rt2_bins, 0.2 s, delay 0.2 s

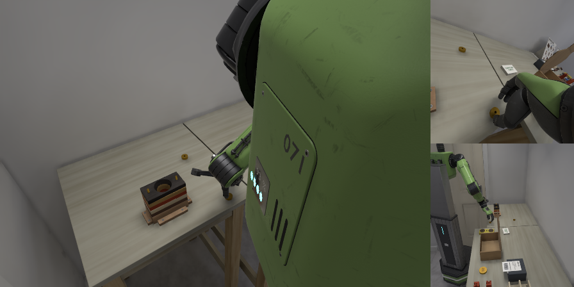R 48 -439 45, 1 -3 -100, -47 -88 3, 38, tips 15 21 124, 24 73 125, 6 74 125, -10 40 66. Base. Camera 191 117 686, -14 -77 -62, -98 20 -2

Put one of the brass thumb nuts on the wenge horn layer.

0 128 128 119 131 127 127 160 128 122 129 128 132 129 128 130 129 128 128 129 128 128 128
